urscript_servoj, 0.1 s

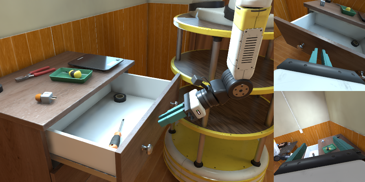R joints 38 30 -1 135 93 72 12, 540 -191 472, 69 70 -19, 70 -71 -6, 110. L joints 43 71 -7 115 114 58 -15, 516 296 106, 70 -40 -59, -49 -87 0, 17. Camera 833 886 547, -32 -84 -44, -94 35 0
servoj([0.6561, 0.5246, -0.0235, 2.3623, 1.6250, 1.2614, 0.2111]) # right
rq_move(0) # right
servoj([0.7432, 1.2455, -0.1184, 2.0141, 1.9965, 1.0156, -0.2592]) # left
rq_move(216) # left

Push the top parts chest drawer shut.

servoj([0.7389, 1.2529, -0.1164, 2.0137, 2.0122, 1.0171, -0.2761]) # left
